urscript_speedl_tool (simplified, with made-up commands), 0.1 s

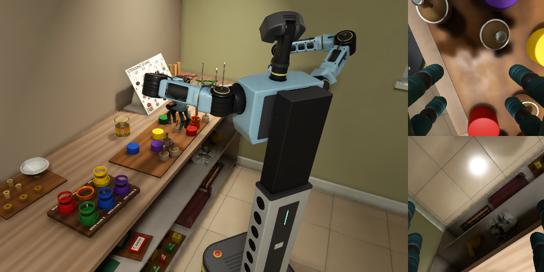R 401 642 1584, 0 100 0, -90 0 -43, 112, tips 19 -66 131, 19 66 131, -19 66 131, -19 -66 131. L -89 799 1437, -6 99 -8, -76 1 66, 61, tips 19 39 131, 19 -38 131, -19 -39 131, -19 39 131. Base. Camera 927, 3 51 86, 100 -6 0

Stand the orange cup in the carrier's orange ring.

right: speedl(in_tool([0.000, -0.004, 0.001, 0.00, 0.00, 0.00]), a=5)
right: rq_move(0)
right: set_thumb([0.000, 0.000, 0.000])
right: set_index([0.000, 0.000, 0.000])
right: set_middle([0.000, 0.000, 0.000])
right: set_ring([0.000, 0.000, 0.000])
left: speedl(in_tool([-0.237, 0.061, -0.011, 0.02, -0.10, -0.01]), a=5)
left: rq_move(114)
left: set_thumb([0.000, 0.000, 0.000])
left: set_index([0.000, 0.000, 0.000])
left: set_middle([0.000, 0.000, 0.000])
left: set_ring([0.000, 0.000, 0.000])
set_base([0.000, 0.000, 0.00])
